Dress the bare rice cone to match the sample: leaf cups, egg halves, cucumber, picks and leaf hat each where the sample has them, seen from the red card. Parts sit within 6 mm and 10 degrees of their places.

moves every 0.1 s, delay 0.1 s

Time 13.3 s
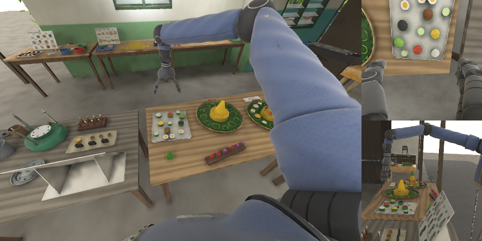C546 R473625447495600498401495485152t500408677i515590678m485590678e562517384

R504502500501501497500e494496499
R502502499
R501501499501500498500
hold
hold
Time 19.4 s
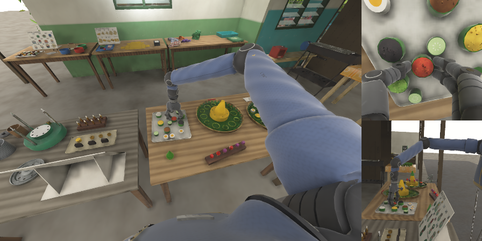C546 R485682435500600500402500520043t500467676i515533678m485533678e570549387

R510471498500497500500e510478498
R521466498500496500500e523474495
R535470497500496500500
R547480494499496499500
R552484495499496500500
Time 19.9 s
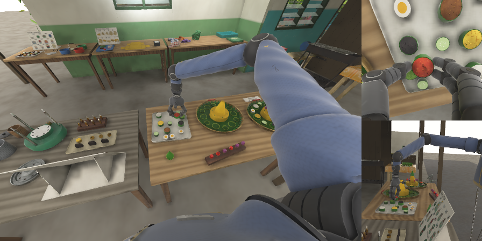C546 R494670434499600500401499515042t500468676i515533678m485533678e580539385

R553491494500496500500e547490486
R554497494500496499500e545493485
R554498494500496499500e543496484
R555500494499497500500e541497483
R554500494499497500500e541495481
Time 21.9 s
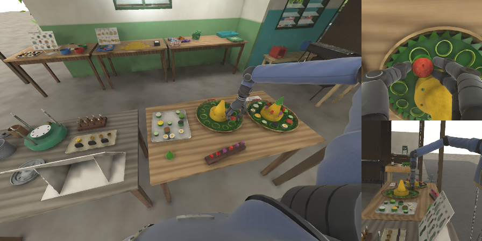C546 R603672424500600500401500487042t500468676i515532678m485533678e657541342

hold
hold
R499500498
hold
R500504498500499500500
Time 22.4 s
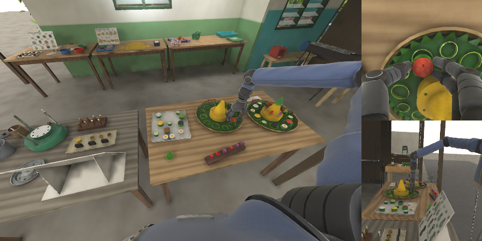C546 R604675424500600500401500487042t500468676i515532678m485533678e658544342

R500509497
R500515497
R499517498t500508498i500493498m500493498
R499512499t500503500i500498500m500498500
R499505499t500499500i500501500m500501500
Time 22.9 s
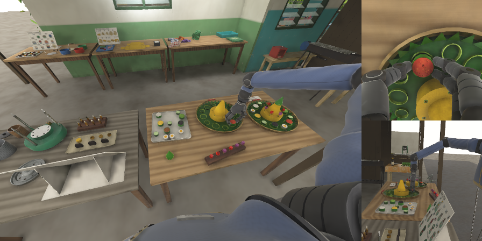C546 R605681423500600500401500486042t500468676i515532678m485533678e657546343

Rt500498500i500502500m500502500
R500500499t500497500i500504500m500503500
Rt500497500i500504500m500504500
Rt500497500
Rt500497500m500502500
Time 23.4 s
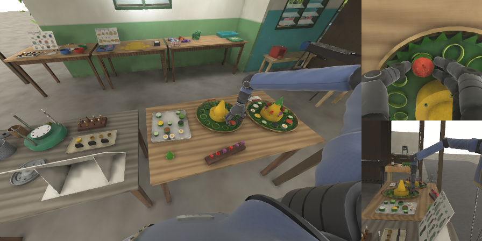C546 R605682423500600500401500486049t500464677i515536678m485536678e657547343

R499498499
R499491499t500498500
R498481498t500504500i500496500m500496500
R492470497t500505500i500495500m500495500
R483465495e499484499
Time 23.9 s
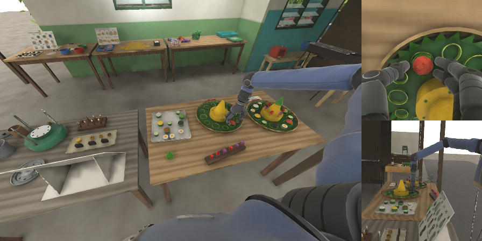C546 R604679423500600500401500486053t500462677i515537678m485537678e658545342

R468468494t500501500i500500501m500499500
R456475491t500504499i500497499m500497499
R449484490t500502500i500498500m500498500
R447491489t500504499i500497499m500497499e479493521
R445496488t500507498i500495499m500495499e475494524
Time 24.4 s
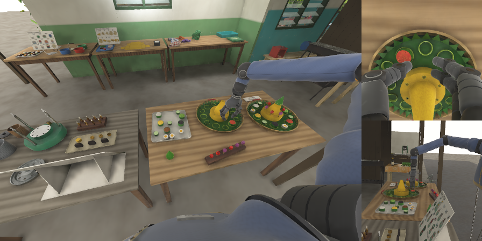C546 R587663420500600500401500486041t500468676i515532678m485532677e654539345

R445498488t500499500i500499500m500500501e474497524
R445500488500500500500m500501501e474499523
R446500489i500502501e471500524
R446500488t500498501e469500524
R446500488e468498523
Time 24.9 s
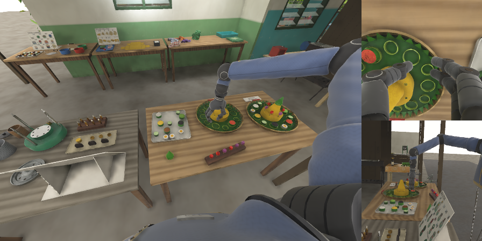C546 R555663413501600500401501486040t500468676i515530678m485531678e636537360

R446501488e466500523
R445500489e464500523
R445501488e461502523
R445502488e460503522
R446504488e458505521
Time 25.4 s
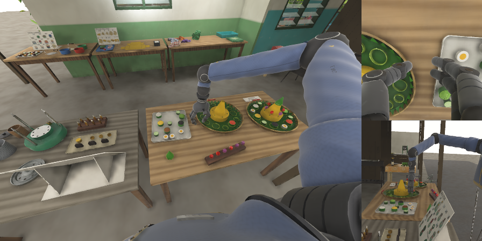C546 R526664408501600500401501486041t500467677i515531678m485531678e616537373

R448507489e459506519
R453513490e460510517
R461517491e465512514
R474519494
R487517496
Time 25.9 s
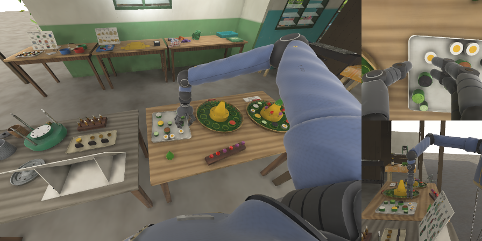C546 R504669403501600500401501486041t500467677i515531678m485531678e599540380

R496511498
hold
R499500499
hold
R499501499
